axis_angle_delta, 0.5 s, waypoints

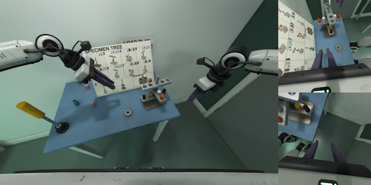R 450 -302 892, 8 4 -100, 44 -90 1, 56. L 492 144 963, 16 -53 -83, -96 -29 1, 19. Base. Head 0 50. Camera 147 0 1307, 65 0 -76, 0 -100 0

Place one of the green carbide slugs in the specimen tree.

right position: 0.0 0.0 0.0; rotation: 1.00 -0.06 0.00 0.1
left position: 0.5 -15.7 4.7; rotation: -0.05 -0.09 0.99 6.6; gripper: 1.3
